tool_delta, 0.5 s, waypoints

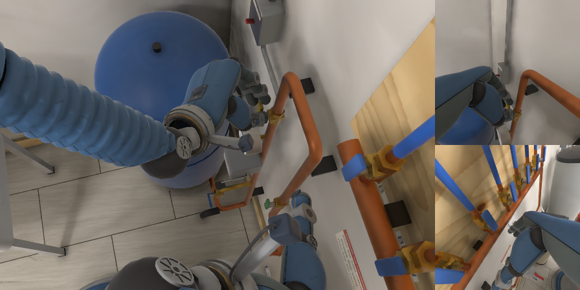R 161 597 33, 43 71 56, 54 30 -79, 154, tips 26 -17 196, 37 167 199, 7 168 200, -22 168 194. L 88 832 369, 57 81 10, 8 7 -99, 15, tips 26 -49 198, 37 -88 200, 7 -93 200, -22 -93 194. Camera 2066, 0 95 32, 100 0 0

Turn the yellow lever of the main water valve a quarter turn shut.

R500499500500500500500 L501523504525496518492t500493499i500503498m500505499r500511500
